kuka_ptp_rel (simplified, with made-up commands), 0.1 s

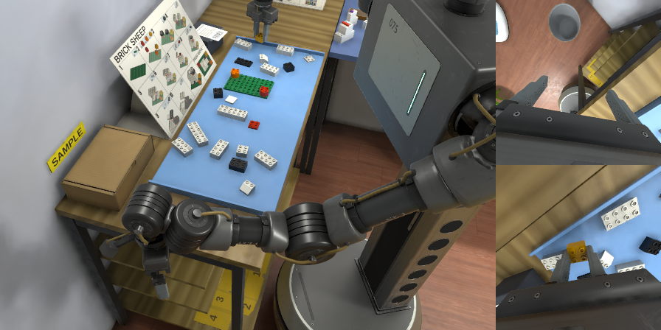R joints 80 93 -117 69 -54 13 27, 226 -779 68, 0 0 -100, -68 73 0, 30. L joints 42 -8 0 69 -16 -112 21, 638 162 112, 0 0 -100, 0 -100 0, 110. Torso joints 806. Base. Camera 562 614 927, -14 -65 -75, -98 18 3

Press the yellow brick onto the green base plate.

R: PTP_REL {A1 0.33, A2 -0.39, A3 1.37, A4 3.76, A5 -1.54, A6 -2.69, A7 2.20}
R: GRIP(1.1)
